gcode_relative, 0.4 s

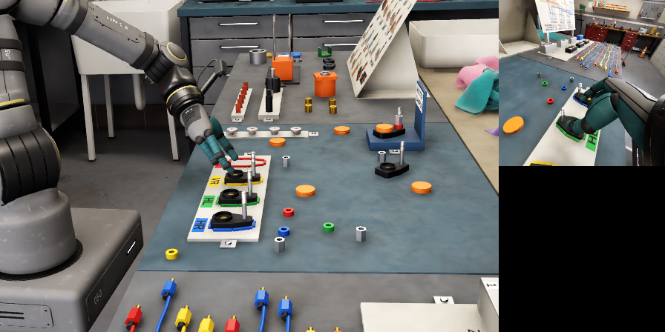R 352 159 80, 59 4 -81, 7 -100 0, 30, tips 13 10 104, 13 68 105, 5 36 62. Base. Camera 557 -837 469, -16 92 -37, 99 16 -4

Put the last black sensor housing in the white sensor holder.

G91 G1 X0.2 Y-1.0 Z0.1 A0.1 B0.0 C0.0 S29.7
M100 (base) -5.9 51.6 1.1
